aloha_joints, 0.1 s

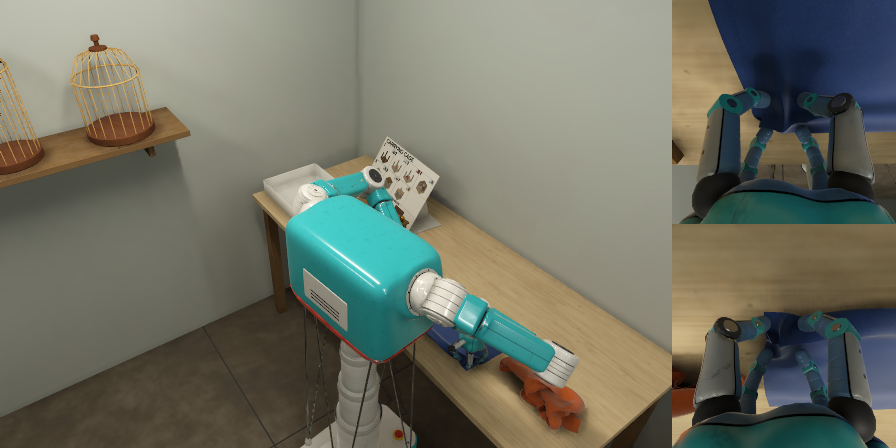R joints 37 57 -76 128 47 -79 43, 260 -241 23, 1 -1 -100, 78 62 0, 42, tips 0 -28 123, 28 0 123, 0 28 123, -28 0 123. L joints 76 28 -108 112 -117 60 57, 291 94 23, 1 0 -100, 62 -79 1, 42, tips 0 28 123, 28 0 123, 0 -27 123, -28 0 123. Torso joints 532. Base. Camera -733 -811 1353, 51 63 -59, 77 -64 -2
[1.326, 0.493, -1.888, 1.962, -2.050, 1.053, 0.988, 0.33, 0.000, 0.028, 0.123, 0.028, 0.000, 0.123, 0.000, -0.027, 0.123, -0.028, 0.000, 0.123, 0.641, 0.997, -1.331, 2.242, 0.812, -1.381, 0.745, 0.33, 0.000, -0.028, 0.123, 0.028, 0.000, 0.123, 0.000, 0.028, 0.123, -0.028, 0.000, 0.123, 0.532, 0.000, 0.000, 0.000]

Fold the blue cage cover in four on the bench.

[1.332, 0.497, -1.883, 1.968, -2.042, 1.056, 0.987, 0.33, 0.000, 0.028, 0.123, 0.028, 0.000, 0.123, 0.000, -0.028, 0.123, -0.027, 0.000, 0.123, 0.646, 1.001, -1.326, 2.251, 0.821, -1.387, 0.747, 0.33, 0.000, -0.028, 0.123, 0.028, 0.000, 0.123, 0.000, 0.028, 0.123, -0.028, 0.000, 0.123, 0.532, 0.000, 0.000, 0.000]
